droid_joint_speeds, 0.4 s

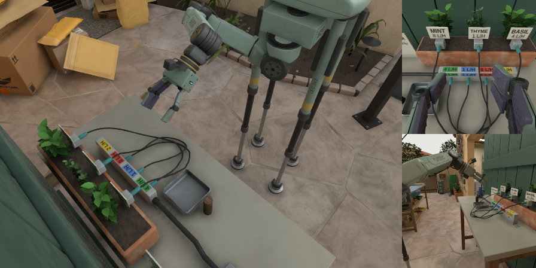R joints 84 103 -59 124 -106 74 55, 745 -136 1092, 81 -11 -57, -13 -99 0, 70. Torso joints 596. Base. Camera 1126 325 1709, -49 -38 -78, -61 79 0

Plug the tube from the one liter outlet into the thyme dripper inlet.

done
